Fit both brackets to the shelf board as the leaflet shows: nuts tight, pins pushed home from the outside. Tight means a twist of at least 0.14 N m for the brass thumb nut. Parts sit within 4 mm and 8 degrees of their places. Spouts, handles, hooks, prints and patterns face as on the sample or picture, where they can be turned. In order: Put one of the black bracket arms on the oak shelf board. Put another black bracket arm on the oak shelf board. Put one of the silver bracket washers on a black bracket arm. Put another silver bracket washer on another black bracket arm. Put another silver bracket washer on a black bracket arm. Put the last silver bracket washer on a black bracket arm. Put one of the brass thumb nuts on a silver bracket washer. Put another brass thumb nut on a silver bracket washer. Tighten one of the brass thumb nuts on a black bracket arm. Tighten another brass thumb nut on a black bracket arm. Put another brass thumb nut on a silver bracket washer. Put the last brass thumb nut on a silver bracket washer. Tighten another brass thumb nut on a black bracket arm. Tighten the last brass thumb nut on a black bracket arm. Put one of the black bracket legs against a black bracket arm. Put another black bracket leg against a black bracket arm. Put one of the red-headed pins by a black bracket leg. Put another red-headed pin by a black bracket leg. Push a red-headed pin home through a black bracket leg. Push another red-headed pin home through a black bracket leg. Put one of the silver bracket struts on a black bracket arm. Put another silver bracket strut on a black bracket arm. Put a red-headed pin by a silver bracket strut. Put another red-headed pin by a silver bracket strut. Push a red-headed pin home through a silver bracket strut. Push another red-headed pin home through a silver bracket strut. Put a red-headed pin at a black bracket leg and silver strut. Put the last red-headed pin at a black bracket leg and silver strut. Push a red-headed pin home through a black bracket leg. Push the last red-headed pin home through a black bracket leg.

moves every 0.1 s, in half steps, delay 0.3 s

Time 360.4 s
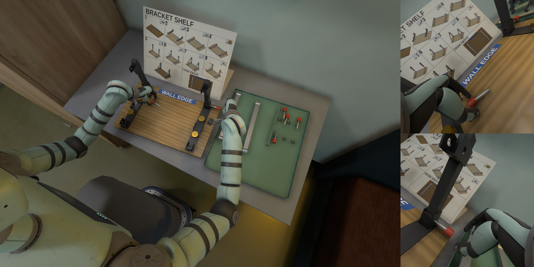C567 R515691361481592533533474591016t513519604i513559605m505536562e507668253 L431696376510599494446501416014t513479605i513442606m505464562e362681315

Lt500496500i500506500
Lt500498499i500504499
Lt500493498i501508497m500500499
Lt501488496i502512495m500500497
Lt501486495i502513495
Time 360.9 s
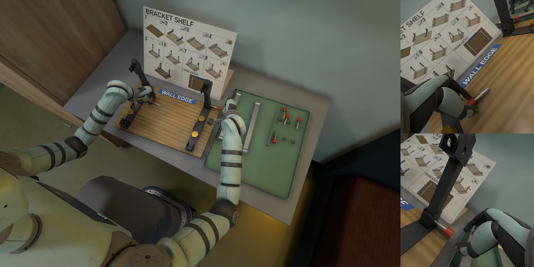C567 R515691361481592533533474591016t513519604i513559605m505536562e507668253 L431696376510599494446501416005t513474605i513449606m505464562e362681315

Lt501485495i502513495m500500497
Lm500500497
Lt501486496
Lm500500497
hold
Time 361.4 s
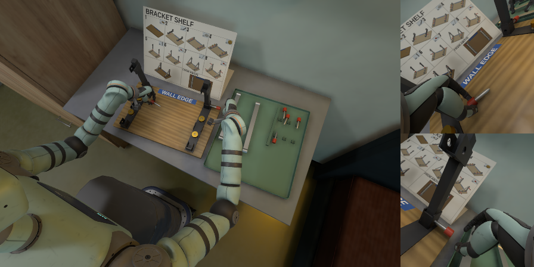C567 R515691361481592533533474591016t513519604i513559605m505536562e507668253 L431696376510599494446501416004t513473604i513450605m505463559e362681315

L500492500
L500472500m500500498
L498446498
L498422498
L498404498m500499498
L498396498
